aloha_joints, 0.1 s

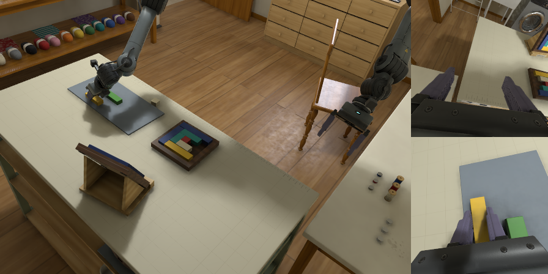R joints -9 22 -7 64 35 -69 -90, 239 -558 36, -25 -57 -79, -92 39 0, 28. L joints -43 67 -1 108 -8 1 -120, 387 403 252, 68 -36 -64, -36 -92 13, 94. Torso joints 786. Base. Camera 1255 179 939, -72 -16 -68, -30 95 10
[-0.744, 1.169, -0.010, 1.886, -0.138, 0.018, -2.100, 1.00, -0.162, 0.379, -0.130, 1.117, 0.616, -1.202, -1.577, 0.30, 0.786, 0.000, 0.000, 0.000]

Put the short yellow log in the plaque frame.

[-0.744, 1.169, -0.010, 1.886, -0.138, 0.018, -2.100, 1.00, -0.167, 0.379, -0.127, 1.131, 0.631, -1.209, -1.594, 0.00, 0.786, 0.000, 0.000, 0.000]
